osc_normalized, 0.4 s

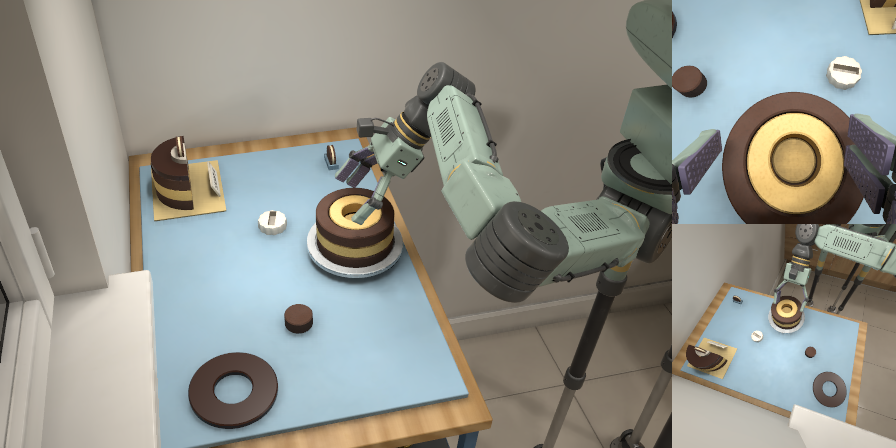R 627 -209 145, 59 -4 -81, -7 -100 0, 98. Base. Camera 876 737 943, -17 -73 -66, -97 23 0

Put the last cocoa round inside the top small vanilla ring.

[0.350, 0.407, 0.035, -0.004, -0.018, 0.018, 0.00, 0.000, 0.000, 0.000]
